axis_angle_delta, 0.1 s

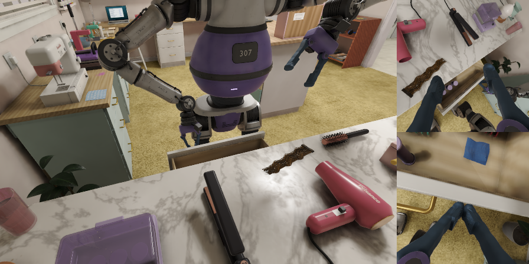R 336 -277 94, 46 3 -89, 5 -100 0, 0. L 494 24 468, 34 -63 -70, -24 -78 58, 70. Camera 971 -383 694, -78 16 -61, 23 97 -3

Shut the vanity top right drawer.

right position: 3.9 0.2 0.1; rotation: 0.05 -1.00 -0.02 3.6
left position: 0.0 0.0 0.0
